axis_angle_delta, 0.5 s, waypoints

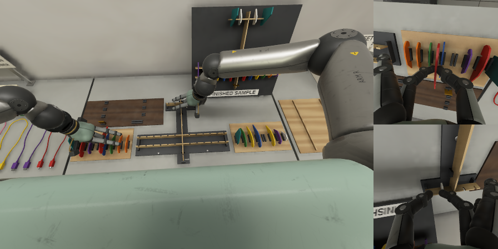R 535 -53 73, 31 15 -94, -4 99 14, 11, tips 0 -15 144, 23 96 135, 0 14 146, -23 92 138. L 357 374 77, 1 -14 -99, 0 99 -14, 0, tips 0 9 144, 23 -93 137, 0 -6 146, -23 -90 139. Base. Camera 116 -1 683, 45 -3 -89, -6 -100 0

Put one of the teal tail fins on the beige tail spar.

right position: -6.8 -9.1 1.6; rotation: -0.08 1.00 -0.01 7.7; gripper: 1.2; thumb: 0.0 0.0 0.0; index: 0.0 0.7 -0.5; middle: 0.0 0.0 0.0; ring: 0.0 1.1 -0.9
left position: 0.0 -12.0 1.5; rotation: 0.11 0.80 -0.59 0.8; thumb: 0.0 -2.0 -1.1; index: 0.0 0.5 0.3; middle: 0.0 3.1 -1.9; ring: 0.0 0.3 0.1
base: 0.0 0.0 0.0
